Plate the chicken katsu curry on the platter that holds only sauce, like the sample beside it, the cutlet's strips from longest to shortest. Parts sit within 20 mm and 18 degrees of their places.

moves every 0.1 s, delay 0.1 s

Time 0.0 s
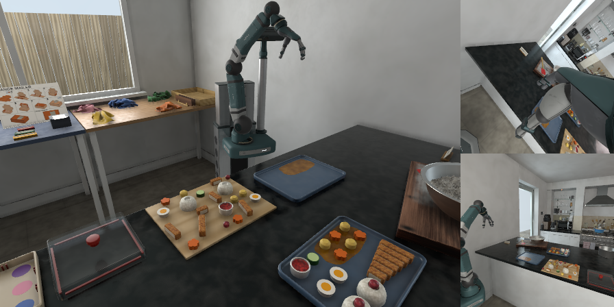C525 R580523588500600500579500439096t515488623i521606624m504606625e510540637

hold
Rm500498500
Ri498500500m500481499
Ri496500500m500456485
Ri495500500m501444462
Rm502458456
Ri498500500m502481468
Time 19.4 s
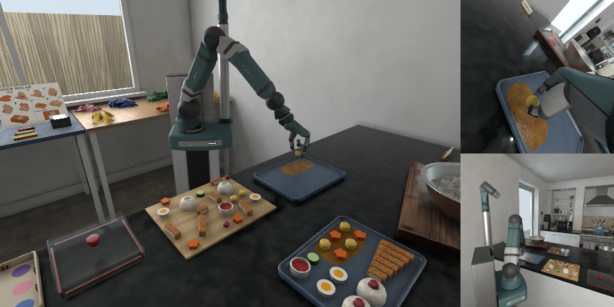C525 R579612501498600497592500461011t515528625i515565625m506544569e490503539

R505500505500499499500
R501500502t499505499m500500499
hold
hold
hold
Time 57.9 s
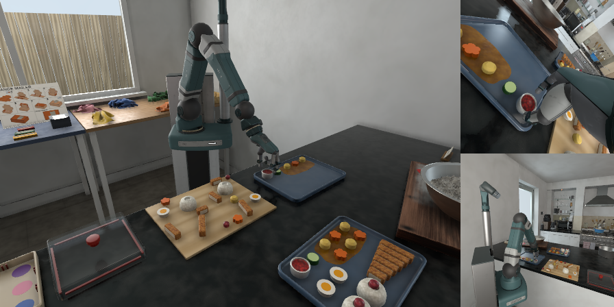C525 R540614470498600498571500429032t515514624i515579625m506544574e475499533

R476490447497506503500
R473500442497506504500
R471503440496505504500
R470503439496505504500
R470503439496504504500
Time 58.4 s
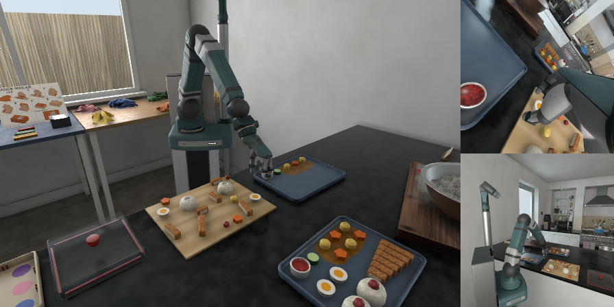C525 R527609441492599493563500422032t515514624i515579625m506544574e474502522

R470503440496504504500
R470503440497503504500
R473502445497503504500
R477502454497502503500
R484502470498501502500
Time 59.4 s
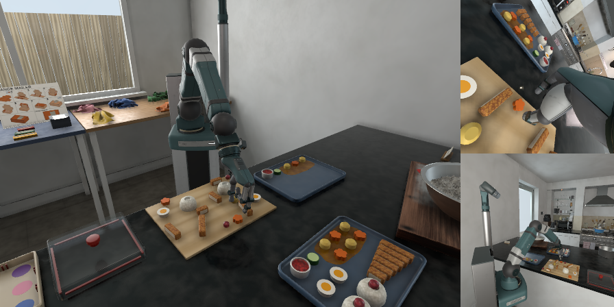C525 R510611406483598489557500418032t515514624i515579625m506544574e473513504

R499502500t500505500i500495500
R500511500
R500521500t500501500i500499500
R500527500t500504499i500496499m500500499
R499525500t500502500i500499500m500499500
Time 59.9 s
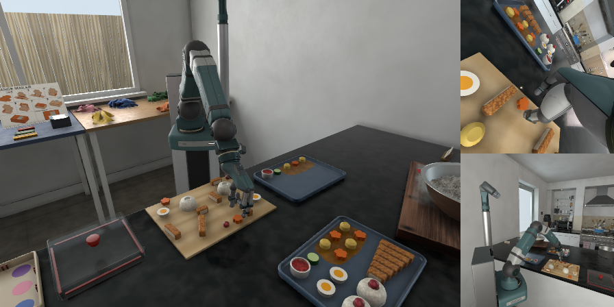C525 R510617406483598489557500418027t515518624i515576625m506544574e474514502

R499518500t500503500i500496500m500500499
R500508500t500503500i500497500m500500498
Rt499500500i500501500m500500501
R500500500t500499500i500502500
R500500500
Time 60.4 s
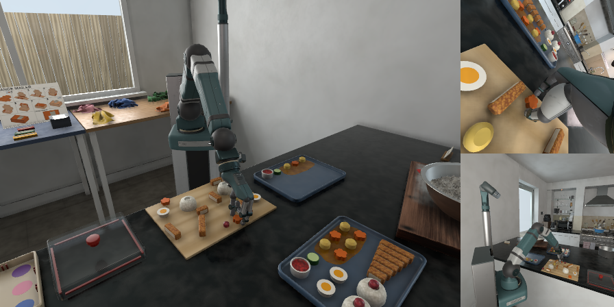C525 R510623406483598488557500418022t515521624i515573625m506543573e475517499

hold
Rt500505500i500496500
hold
Ri500496500
Rt500504500i500496500
Rt500504500i500496500
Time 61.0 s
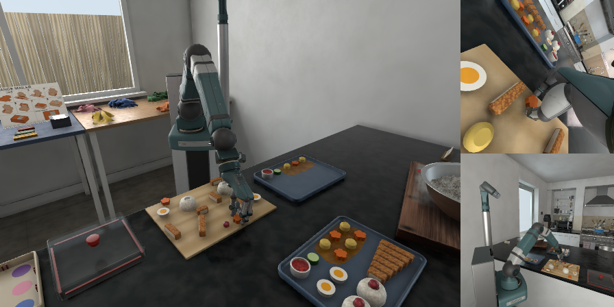C525 R510623406483598488557500418017t515524624i516570625m506543575e475517499

Ri500496500
Rt500499500i499500500
Rt500503499i500496499m500500498
R500498500m500500497
R500487500t500504499m500500497
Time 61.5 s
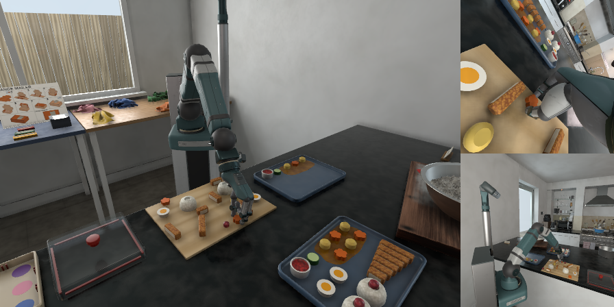C525 R510623406483598488557500418014t515527624i515567625m506543574e475517499

R502475503m500500497
R513470517500498499500m500500497
R527473532501496498500
R539484543502494498500m500500498
R544495548502493497500
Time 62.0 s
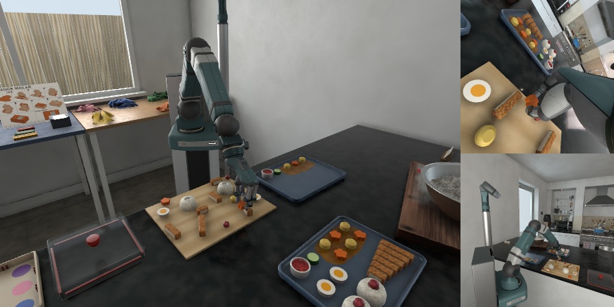C525 R515612412485598488560499420013t515527624i515567625m507543569e475511507

R546500551502493497500
R547501553503492497500
R548501553503492497500
R548501553503492497500
R548501553503491497500
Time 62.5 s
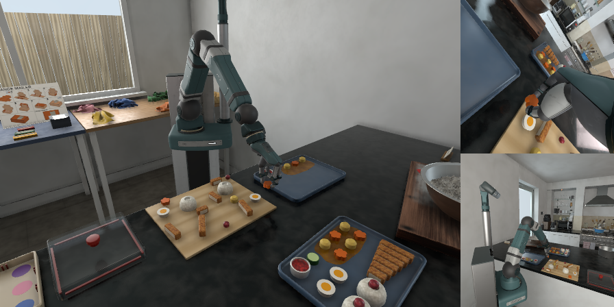C525 R540611441492599491571499429013t515527624i515567625m507543568e481505521

R548501554503491497500
R549500553504491497500
R549501554504491498500
R548501554504491498500
R548501554504491498500
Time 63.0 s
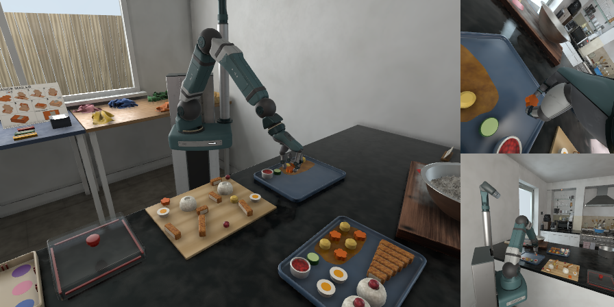C525 R564612468497600495581500442013t515527624i515567625m507543568e488504529

R548501554504491498500
R547501552503492498500
R541501545503493498500
R532500536503495499500
R518500522502497499500
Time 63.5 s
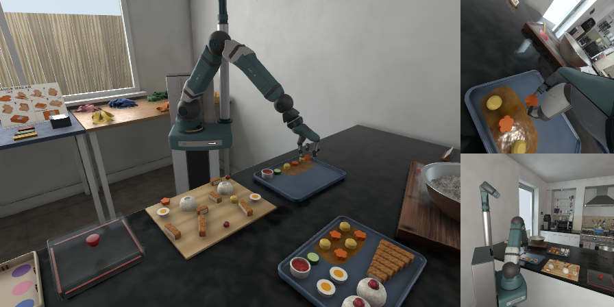C525 R585612490500600500588500453013t515527624i515567625m507543568e495507534

R507500510
hold
hold
R500509501
R499519501
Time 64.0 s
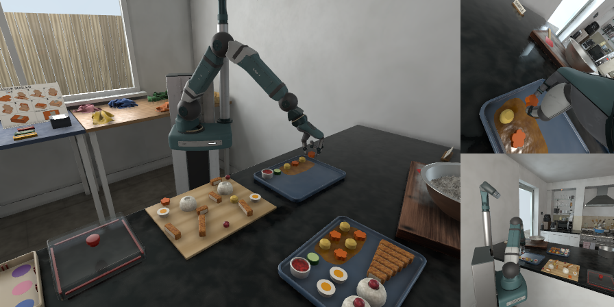C525 R590612496501600502590500455013t515527624i515567625m507543568e498508535

R499524501
R499522500
R500515500
R500507500
hold
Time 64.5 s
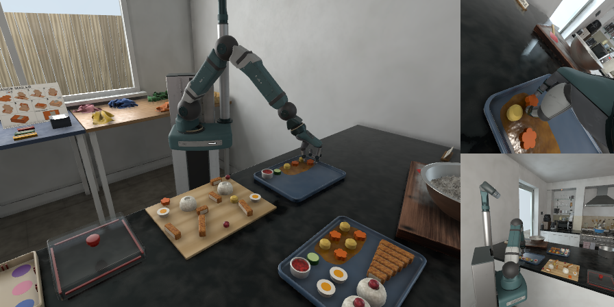C525 R590622496501600502590500455013t515527624i515567625m507543568e502511533

R499500500
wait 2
Rt499502500
Rt500501500i500499500
Rt500499500i500501500
Rt500498500i500503500
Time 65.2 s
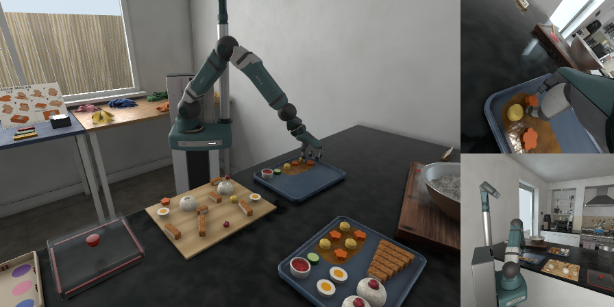C525 R590622497501600502590500455014t515527624i515567625m507543568e502511533

hold
hold
Rt500498500m500500503
Rm500500504
R500497500m500500504
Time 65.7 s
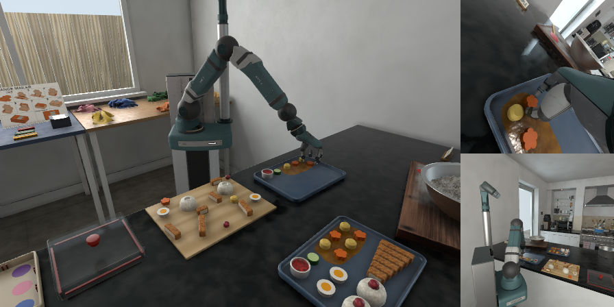C525 R590622496501600502590500455017t515524624i515570625m507543570e502511533

R500486500
R497475498m500500502
R482470487500505499500
R464474474501510499500
R452484464502514499500
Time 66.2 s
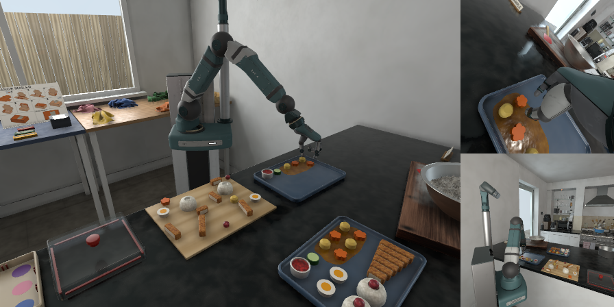C525 R583611491502600502586499449018t515523624i515570625m507543574e493505535

R446494459502517499500
R444500457502518499500
R442501456502518498500
R442501456502519498500
R441501455502519498500
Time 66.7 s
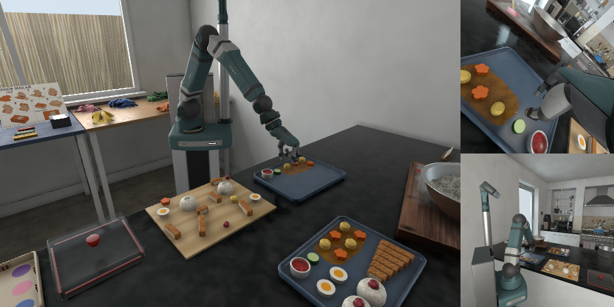C525 R558610473506600505569499427018t515523624i515570625m507543574e482501533

R441501455501519499500
R440501455501520498500
R439501455501520498500
R439501455501520498500
R440501455501519498500
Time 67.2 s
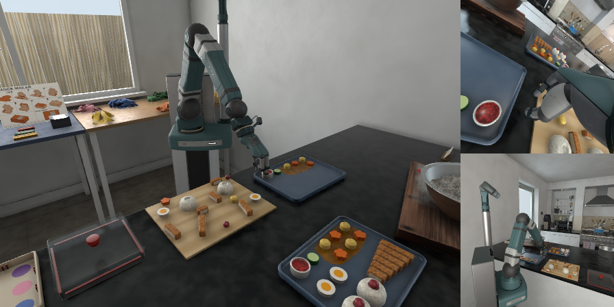C525 R529610451512599505539500408018t515523624i515570625m507543574e473499529

R441501456501519498500
R448501462500516498500
R459500470500512499500
R475501482500507500500
hold
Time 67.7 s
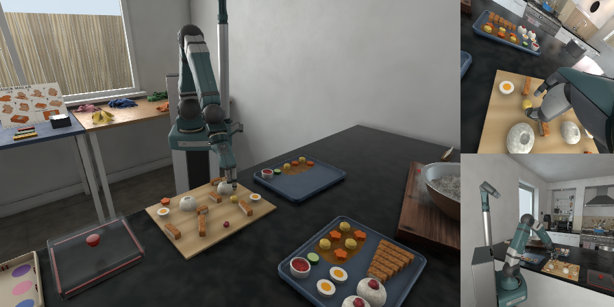C525 R505610433516599503513500401018t515523624i515570625m507543574e467501523

R496500498
hold
hold
hold
R505510497500499500500t501497500i500502500
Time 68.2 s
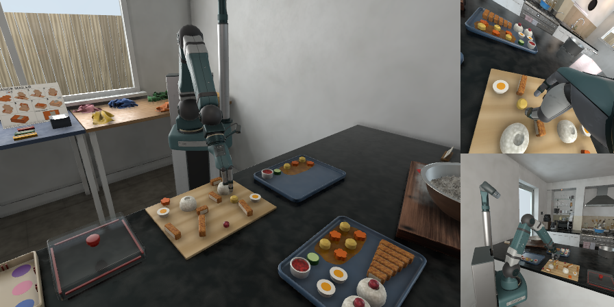C525 R503610432516599502512500401018t515523624i515570625m507543574e466501522

R510520495
R509528495500499500500t500498500i500502500
R504527498
R500519500
R500509500
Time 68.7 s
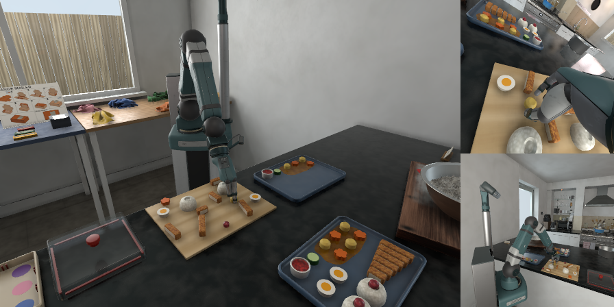C525 R506622430516599503513500401022t515521624i515573625m507543574e470506513

hold
R500500500
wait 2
Rt500505500i500495500
hold
Rt500505500i500495500
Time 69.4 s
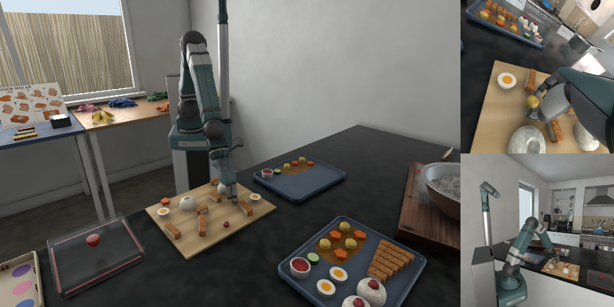C525 R506623430516599502513500401019t515523624i515571625m507543574e470506513

Rt500504500i500495500
Rt500504500i500495500
Rt500504500i500495500
Rt500501500i500498500
Rt500503499i500496499m500500499
R500493500m500500497
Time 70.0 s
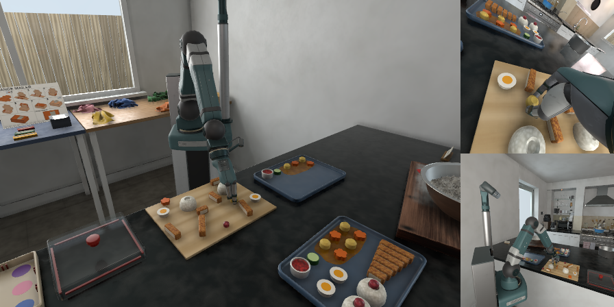C525 R506623430516599502513500401012t515527625i515565626m507543574e470506513

R500480500t500505499i500494499
R509471507500498500500i501495499m500500497
R525471521500493500500m500500497
R541480532500489500500
R551491539500487500500
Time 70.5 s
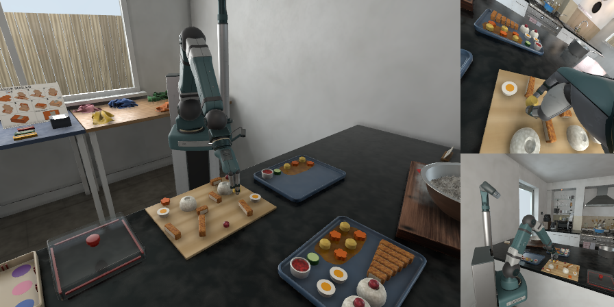C525 R511613434516599503517500402011t515527624i515564626m507543570e469502520

R555499542500485500500
R557502544500484500500
R558502545501485500500
R558502545501485500500
R558502545500484499500
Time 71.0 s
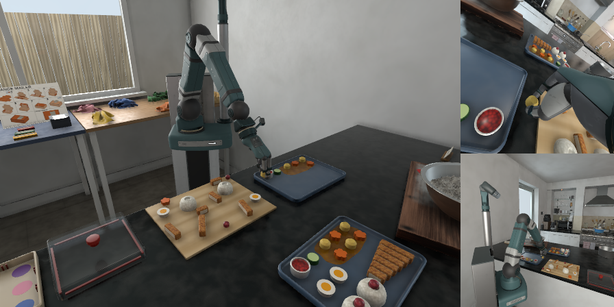C525 R537611455515599507542500409011t515527624i515564626m507543569e475500528

R558502546500484499500
R559502547501485499500
R559502546501485500500
R553503542500487500500
R545502537500489499500
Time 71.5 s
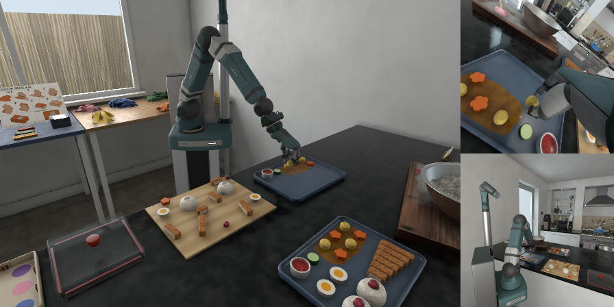C525 R566612477512599511565500424011t515527624i515564626m507543569e485502532

R531501526500493499500
R515500513
R505500505
hold
hold
